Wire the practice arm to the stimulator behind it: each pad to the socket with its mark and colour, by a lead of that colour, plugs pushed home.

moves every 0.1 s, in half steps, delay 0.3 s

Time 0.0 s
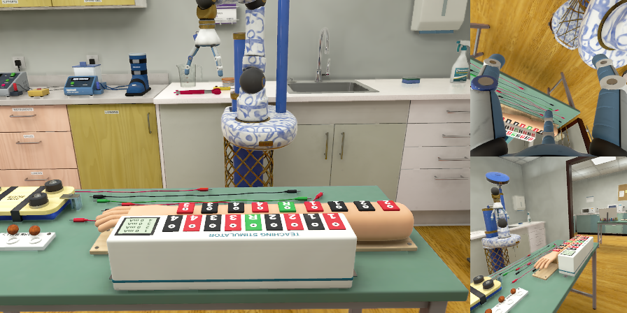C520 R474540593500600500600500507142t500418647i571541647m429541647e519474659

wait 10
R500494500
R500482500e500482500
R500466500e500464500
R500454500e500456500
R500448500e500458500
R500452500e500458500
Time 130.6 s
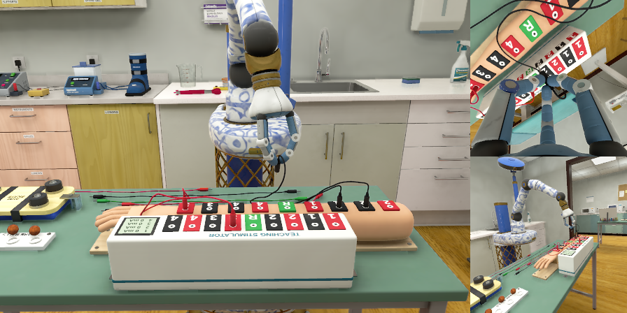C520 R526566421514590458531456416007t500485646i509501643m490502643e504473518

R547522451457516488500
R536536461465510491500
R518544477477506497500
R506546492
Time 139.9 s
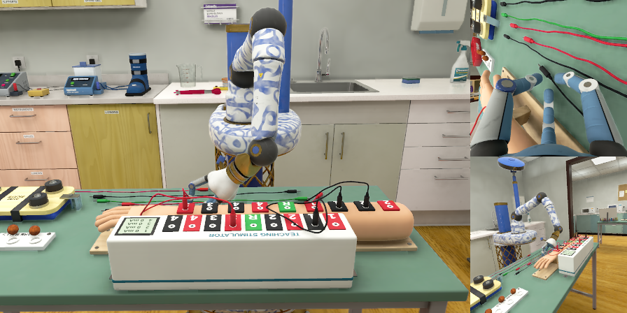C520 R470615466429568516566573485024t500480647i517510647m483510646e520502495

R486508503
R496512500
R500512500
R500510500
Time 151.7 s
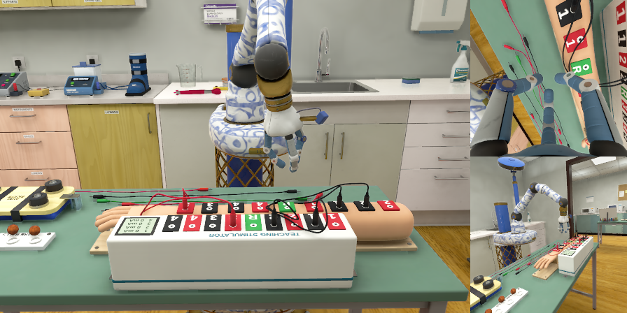C520 R533580456527595518422532446024t500480647i518510647m483510647e519478513

R520554550512540468500
R523564549509540469500
R526570546506538470500
R527572538502532475500e462542462
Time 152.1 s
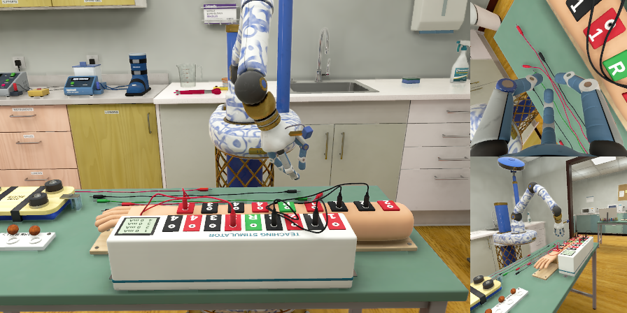C520 R538591466552584516420555475024t500480647i518510647m483510647e512479510

R527572529500524480500e472550460
R523560517500512489500e483548464
R519546506
R513532501
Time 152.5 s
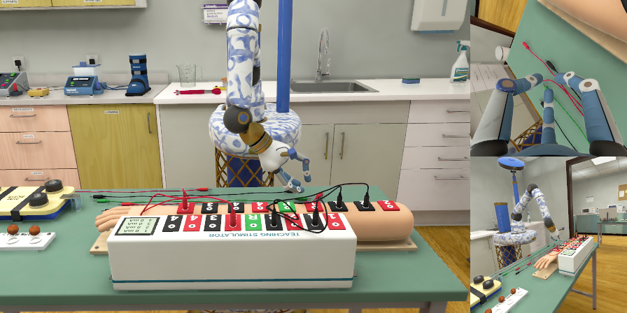C520 R545607475572570502431572498024t500480647i518510647m483510647e504488502

R508520501
R504510502
R502502501500502500500
hold
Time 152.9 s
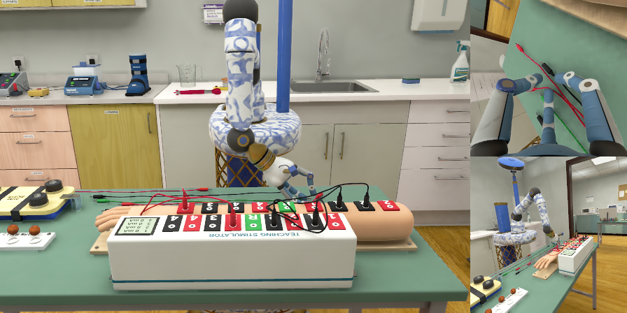C520 R548614476573568501432573499024t500480647i518510647m483510647e503494498

hold
R512504498
R523506497
R528508497
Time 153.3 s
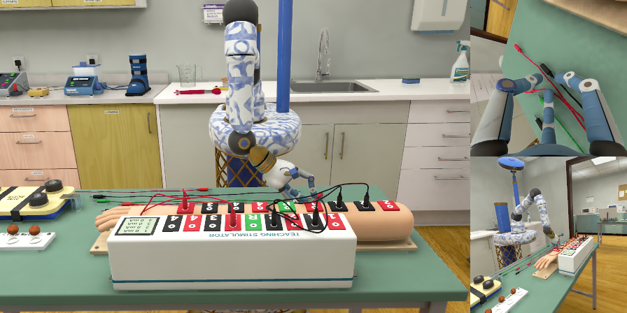C520 R549615476573568500432573500024t500480647i518510647m483510647e503495498

R523508497
R514510497
R505512498
R500512500
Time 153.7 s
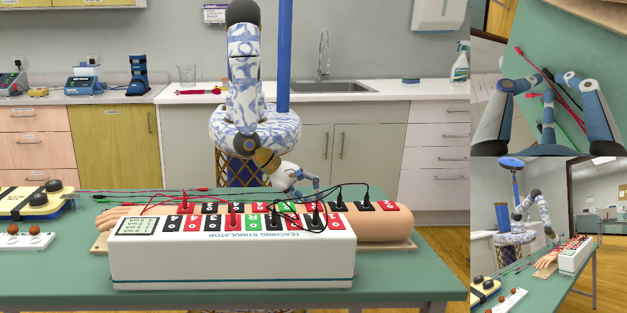C520 R553617475573568501432573500024t500480647i518510647m483510647e505496497

R500510500
R502510501
R502510501
Ri499504500m499505502
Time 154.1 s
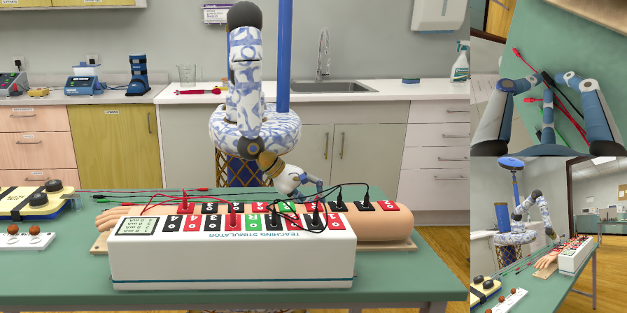C520 R554619475573568501432573500023t500480647i518509647m483508646e505498496

Ri499505501m499507502
Ri499506501m499508503
Ri499507501m499509503
hold
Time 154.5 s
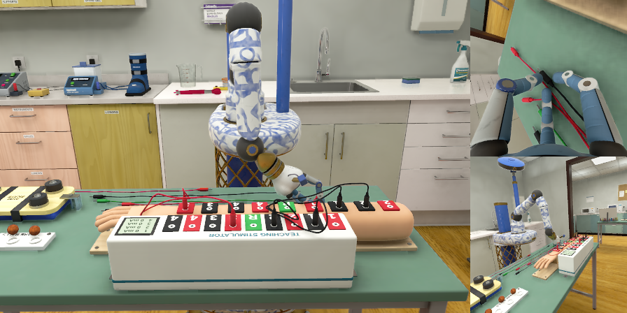C520 R554619475573568500432573500021t500480647i518506646m483506645e505499495

Rt500504500i499503501m507499501
Ri495500501m513496493
Ri488496495m513496493
Rm513496492
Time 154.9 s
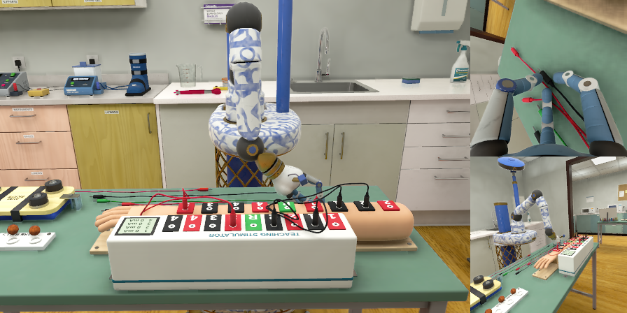C520 R554619475573568500432573500021t500481647i518507646m484506645e505499496

Ri492499496m511495493
R500500500i493499497m512495491
Rm511496492
hold
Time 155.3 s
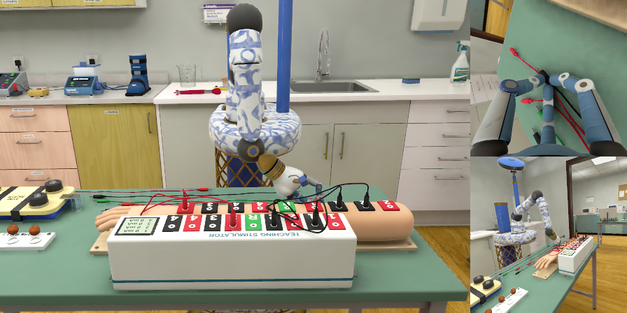C520 R554620475573568500432573500006t500484647i511502643m494502640e505499495

Ri492501498m510497493
hold
hold
R500484500
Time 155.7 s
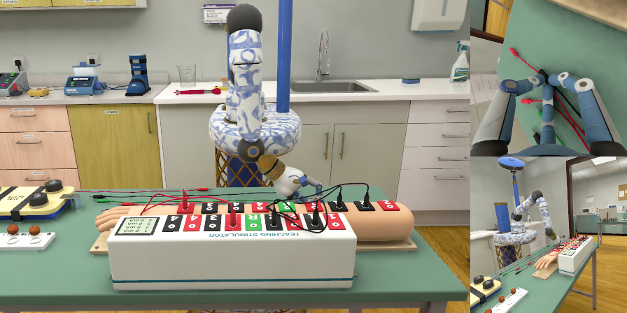C520 R554620475573568500432573500006t500484647i512501643m495501640e505499495

R498468499
R494448498498496504500
R488432493499490506500
R474426484498476514500
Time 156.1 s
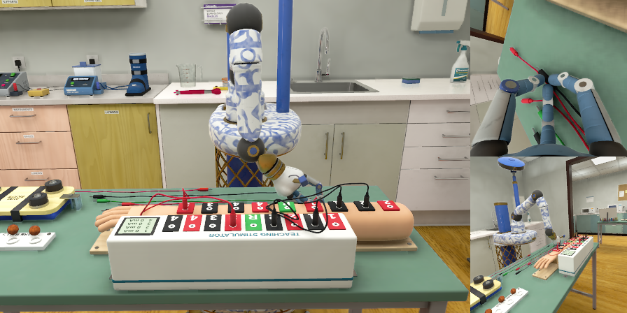C520 R554618475573568500432573500006t500484647i512501644m495501640e506496497

R458430476496462524500
R454438471494456528500
R453444473494456530500
R451450472492458529500
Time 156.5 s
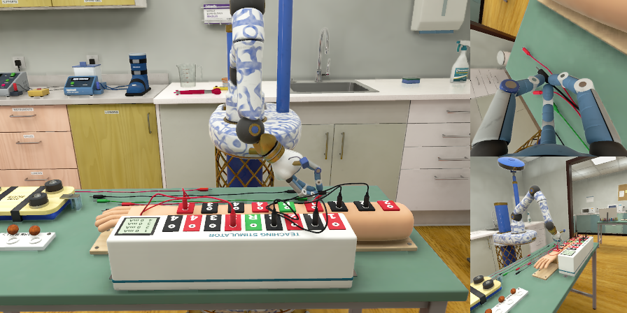C520 R548602472564576510425565486006t500484647i512501644m495502640e510484506

R451454472488458528500
R453458473486456529500
R455462474484456528500
R455462474480458526500
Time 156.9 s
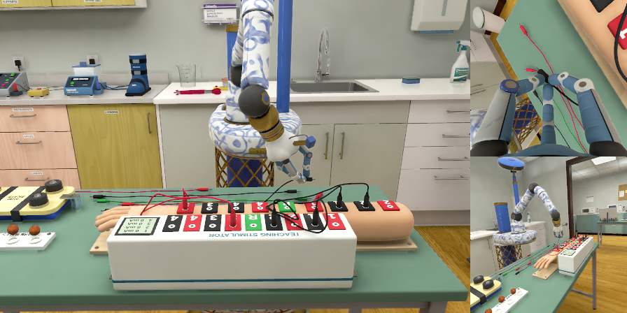C520 R539593468544587521422549462006t500484647i512501644m495502640e516479511

R455464474478460525500
R455466474476460525500
R455468472473460523500
R457470473469462521500
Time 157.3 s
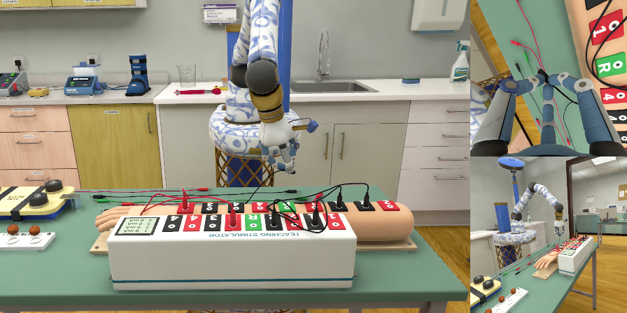C520 R528584462520596518431527433006t500484647i512501644m495502640e519475516

R457472473467464521500
R457474473465466520500
R459476474463468519500
R460478472461470516500
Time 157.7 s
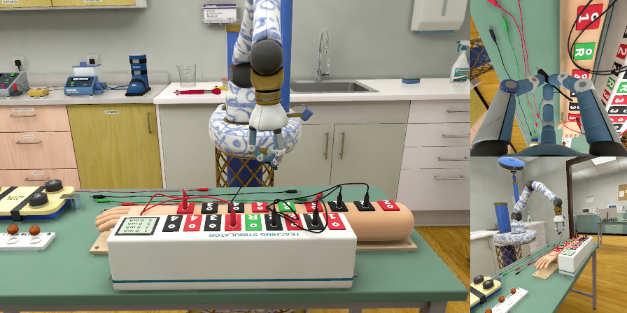C520 R517578456501600500450500413006t500484647i512501644m495502640e519469524

R462482471458472512500
R463488469456474511500
R464494467454476511500
R465502465453480508500
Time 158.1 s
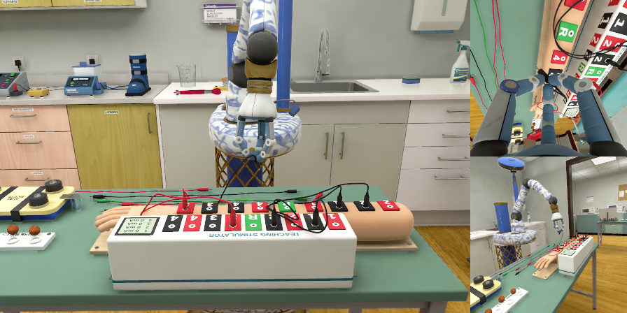C520 R507572448492594467476466409006t500484647i512501644m495502640e516464532

R467510466454484506500
R474526469457488503500
R484540476466492503500
R492548488480496500500
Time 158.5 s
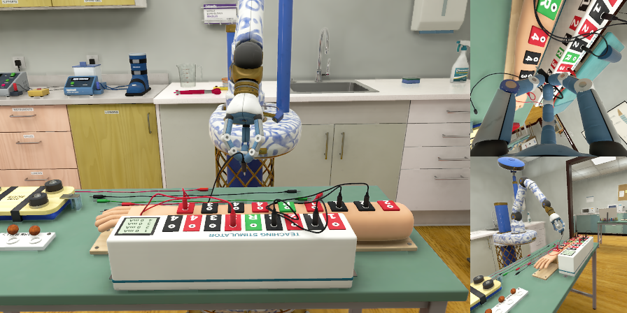C520 R501572440493580440492440421006t500484647i512501644m495502640e509463532

R499548497
R499536502498500499500
R500524500
hold
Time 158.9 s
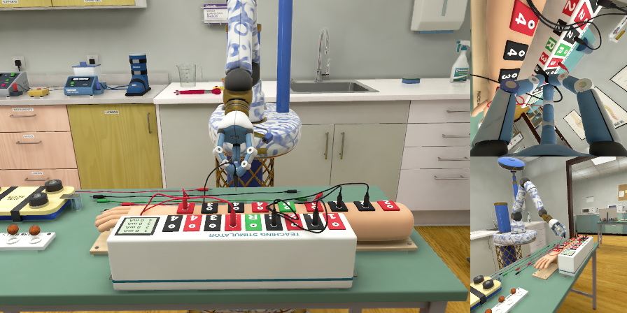C520 R498580436496566425497425434006t500484647i512501644m495502640e505469522

hold
hold
hold
hold
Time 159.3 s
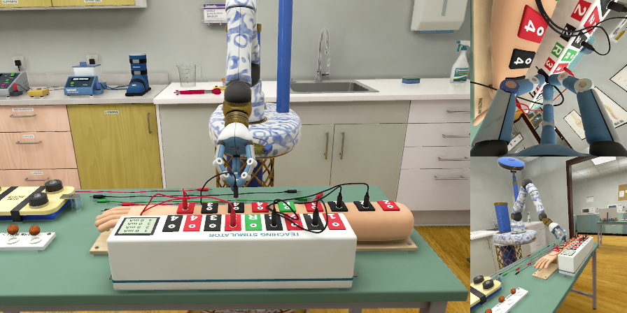C520 R498584436496566425497424435006t500484647i512501644m495502640e505471520

hold
hold
hold
hold
